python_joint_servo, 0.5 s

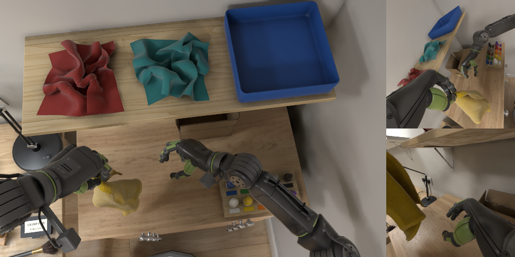R joints 33 52 -34 111 80 -50 31, 476 -135 159, -11 65 -75, 96 27 10, 34, tips 15 23 124, 24 71 125, 7 71 125, -10 40 66, -22 39 60. L joints 85 23 -48 107 78 -97 27, 437 13 358, 0 -1 -100, -65 76 -1, 0, tips 19 -44 122, 24 -58 125, 7 -53 124, -11 -43 56, -22 -42 51. Torso joints 470. Base. Camera 277 -144 1044, 31 -8 -95, -22 -98 1
right.servo_j([0.578, 0.916, -0.587, 1.939, 1.400, -0.877, 0.535])
right.gripper.move(0.034)
right.move_thumb(0.015, 0.023, 0.124)
right.move_index(0.024, 0.071, 0.125)
right.move_middle(0.007, 0.071, 0.125)
right.move_ring(-0.010, 0.040, 0.066)
right.move_little(-0.022, 0.039, 0.060)
left.servo_j([1.488, 0.398, -0.845, 1.859, 1.355, -1.685, 0.469])
left.gripper.move(0.000)
left.move_thumb(0.019, -0.044, 0.122)
left.move_index(0.024, -0.058, 0.125)
left.move_middle(0.007, -0.053, 0.124)
left.move_ring(-0.011, -0.043, 0.056)
left.move_little(-0.022, -0.042, 0.051)
torso.move(0.470)
base.move(0.000, 0.000, 0.000)

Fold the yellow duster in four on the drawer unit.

right.servo_j([0.410, 0.865, -0.505, 2.104, 1.046, -0.743, 1.065])
right.move_little(-0.021, 0.039, 0.060)
left.servo_j([1.487, 0.399, -0.845, 1.860, 1.356, -1.686, 0.469])
left.move_thumb(0.019, -0.066, 0.111)
left.move_index(0.021, -0.043, 0.119)
left.move_middle(0.005, -0.043, 0.118)
left.move_little(-0.021, -0.041, 0.051)
